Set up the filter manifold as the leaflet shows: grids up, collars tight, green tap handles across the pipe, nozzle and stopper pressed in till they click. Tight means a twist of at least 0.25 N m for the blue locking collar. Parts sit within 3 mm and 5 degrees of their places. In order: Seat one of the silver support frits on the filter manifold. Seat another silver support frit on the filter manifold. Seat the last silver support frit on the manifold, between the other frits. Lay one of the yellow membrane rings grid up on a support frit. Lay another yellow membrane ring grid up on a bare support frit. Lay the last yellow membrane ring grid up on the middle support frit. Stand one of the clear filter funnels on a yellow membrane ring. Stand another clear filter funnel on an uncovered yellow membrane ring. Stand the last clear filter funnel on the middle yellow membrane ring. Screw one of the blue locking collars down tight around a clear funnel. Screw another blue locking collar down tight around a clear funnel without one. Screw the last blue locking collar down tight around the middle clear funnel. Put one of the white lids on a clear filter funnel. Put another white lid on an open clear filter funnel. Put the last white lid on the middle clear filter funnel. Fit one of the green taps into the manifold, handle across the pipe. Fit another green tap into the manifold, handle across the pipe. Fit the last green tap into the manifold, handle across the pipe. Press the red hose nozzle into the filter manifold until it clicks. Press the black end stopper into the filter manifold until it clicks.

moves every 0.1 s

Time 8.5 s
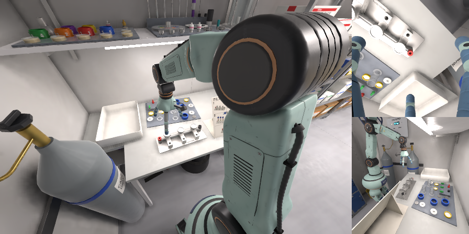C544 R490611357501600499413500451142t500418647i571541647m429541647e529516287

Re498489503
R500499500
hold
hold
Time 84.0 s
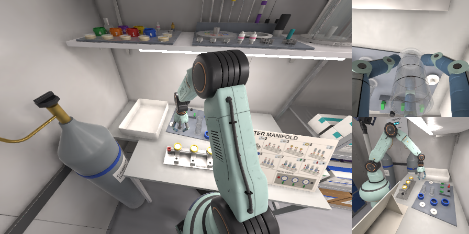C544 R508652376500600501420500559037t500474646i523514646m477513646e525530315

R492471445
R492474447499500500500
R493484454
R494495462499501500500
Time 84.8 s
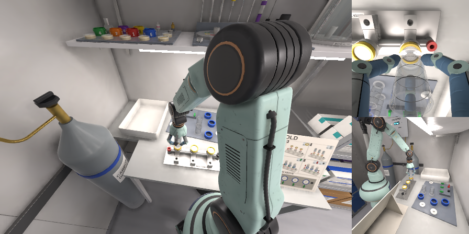C544 R504645347500600500420500560037t500474646i523514646m477513646e527518294

R500500500
hold
R500501500
R500505499
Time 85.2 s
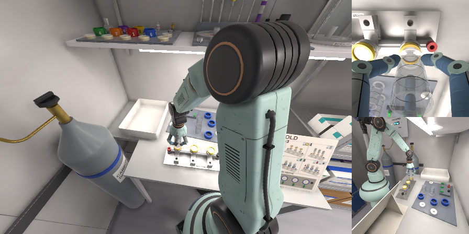C544 R504645347500600500420500560037t500474646i523514646m477513646e527518295

R501509498
R501510499
R500508500
R500505500
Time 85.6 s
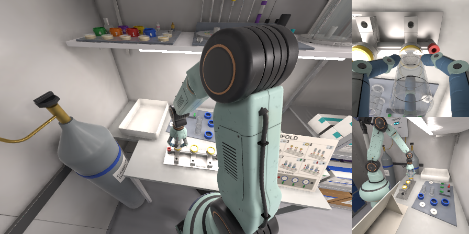C544 R504649347500600500420500560037t500474646i523514646m477513646e526519297

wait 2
Rt500507498i491494497m509495497
Rt500499500i499500500m501500500
Rt500498500i502501500m498501500
Rt500496500i503502500m497502500
Rt500490500i508504500m492505500
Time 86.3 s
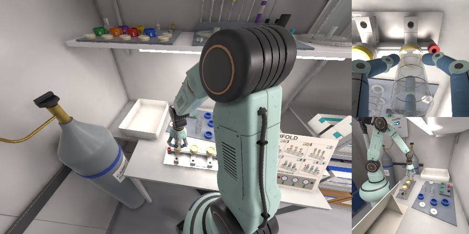C544 R504649347500600500420500560042t500472646i526515646m475514646e526519297

Rt500490500i509505500m491505500
Ri506503500m493504500
Rm497501500
R500495500
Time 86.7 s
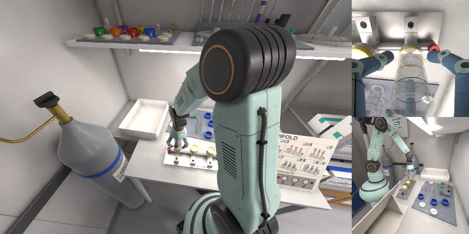C544 R504649347500600500420500560060t500462646i533519646m467519646e526519297

R500485500
R500472500500499500500
R500461500500498500500
R501454502500496500500
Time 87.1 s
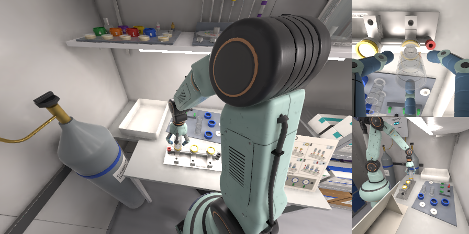C544 R504638347500600501419500559060t500462646i533519646m467519646e529515289

R503455505500495500500
R507468510499495500500
R512484518499494500500
R518501528499493500500
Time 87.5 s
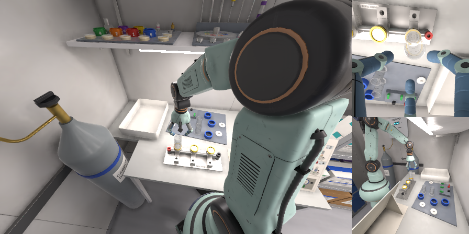C544 R507624351499600500415499552060t500462646i533519646m467519646e533513284

R525512537500492500500
R530518543500492499500
R531519545501493499500
R533519548501493500500
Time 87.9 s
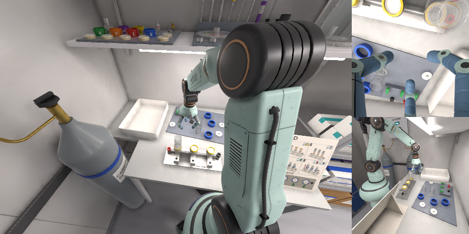C544 R519630369499600499409500542060t500462646i533519646m467519646e533519299

R533519548501492500500
R533519547501492499500
R534519548501493499500
R533518547501494499500
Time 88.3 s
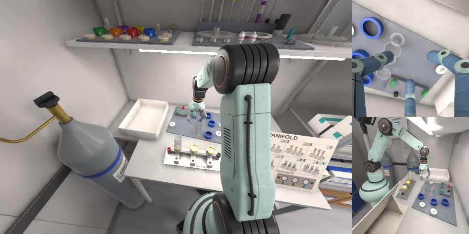C544 R534638389499600499405500531060t500462646i533519646m467519646e537529317

R531518544501494500500
R527519539502495500500
R521519531502496499500
R514518522501497499500
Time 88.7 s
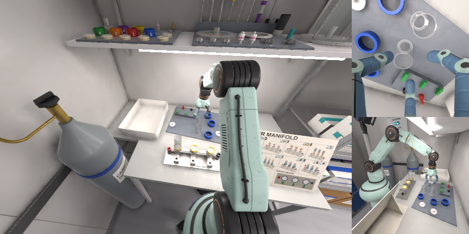C544 R545646406499600499403500524060t500462646i533519646m467519646e542542331

R508516512
R503511505
R501505502
hold
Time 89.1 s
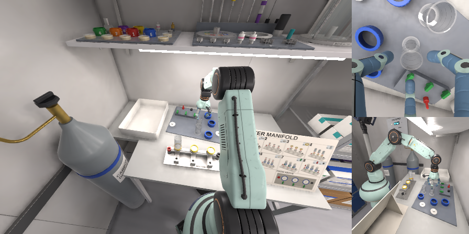C544 R548651410500600499403500523060t500462646i533519646m467519646e544547334

hold
hold
R498507500
R498517500
R498527500
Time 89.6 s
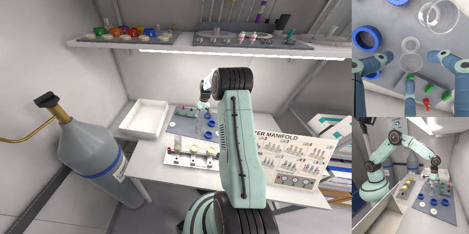C544 R547654410500600500403500523060t500462646i533519646m467519646e543548336

R499532500
R499531500
R500526500
R500520500
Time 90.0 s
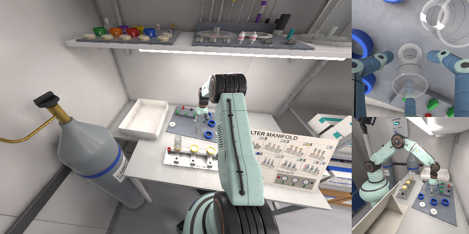C544 R547667410500600500403500523060t500462646i533519646m467519646e543554340

R500513500
R500507500
hold
hold
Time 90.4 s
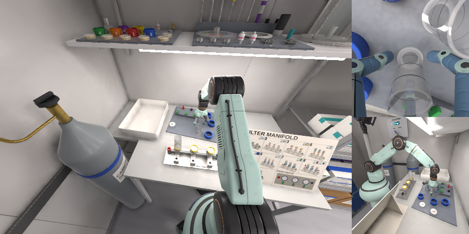C544 R547671410500600500403500523060t500462646i533519646m467519646e543556341

hold
Rt500511500i490494500m510495500
hold
Rt500510500i491495500m509495500
Rt500503500i495497499m505497499
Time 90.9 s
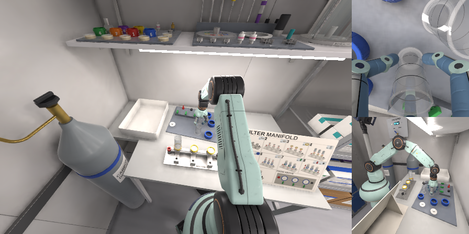C544 R547671410500600500403500523041t500472646i525514646m475514646e543556341

Rt500507498i490494496m510494496
Rt500512495i483490492m516491492
R500495500t500514494i483490492m517490492
R500486500m516491493
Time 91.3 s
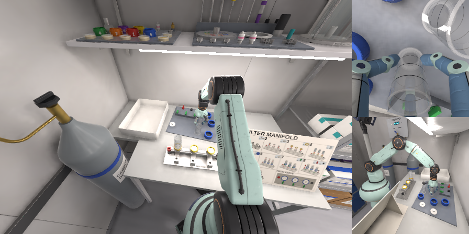C544 R547670410500600500403500523037t500473646i523513646m477513645e543556341

R500472499500502500500t500512495
R500458498500504500500
R501449492500505500500
R502449483500507500500
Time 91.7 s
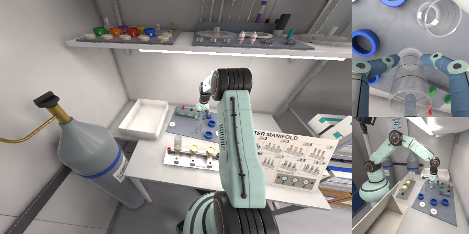C544 R547653408500600500404500528037t500473646i523513646m477513645e543546334

R503459470500508500500
R503473456499508500500
R504486446499509500500
R505494440499510500500
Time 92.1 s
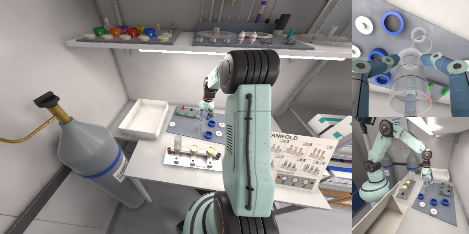C544 R548641391500600501408500540037t500473646i523513646m478513645e543530318

R506499437499510500500
R506501436499509500500
R505502438499508500500
R505503440499508500500
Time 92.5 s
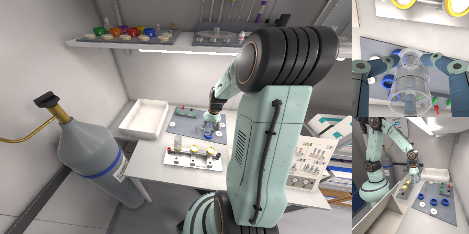C544 R551641363500600501415499552037t500473646i523513646m478513645e543519300

R505504446499508500500
R504505456499506500500
R503507466499504500500m515490493
R502509478
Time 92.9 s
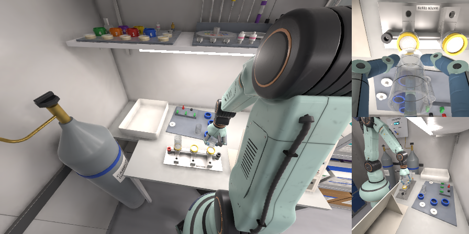C544 R552643343500600501420499560037t500473646i523513646m477513645e543514288

R501508489499501500500
R501504496
hold
hold
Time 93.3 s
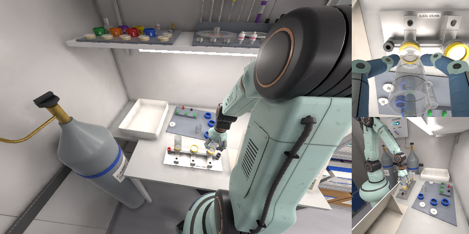C544 R553645340500600500420500561037t500473646i523513646m477513645e543514288

hold
R500505500
R500510499
R500511499
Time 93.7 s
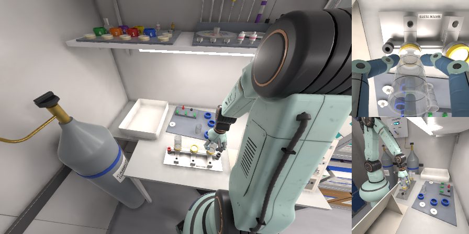C544 R553648340500600500420500561037t500473646i523513646m477513645e543515290

R500508500
R500504500
hold
R500501500i485490493m515490493
hold
Rt500509496i489492495m511492495
Rt500503499i496497499m504497499
Rt500499500i501501500m499501500
Rt500497500i503502500m497502500
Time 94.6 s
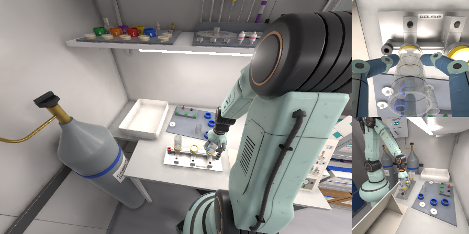C544 R553649340500600500420500561039t500472645i524513646m476513646e544515292

Rt500495500i504503500m496503500
Rt500490500i509505500m491505500
Rt500493501i507504501m493504501
hold
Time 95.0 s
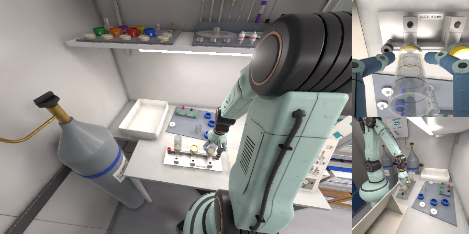C544 R553650340500600500420500561056t500463646i531518646m469518646e544515292

R500498500
R500490500
R500480500
R500467499500501500500
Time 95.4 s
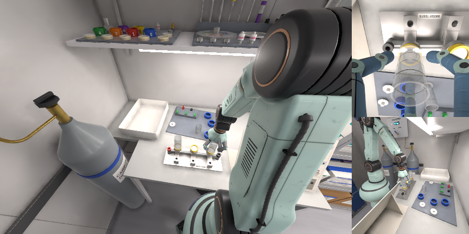C544 R553645340500600500420500561059t500463646i532518647m468518647e543514288

R499457501500503500500
R499454505500504500500
R498459510499505500500
R496476521499505500500
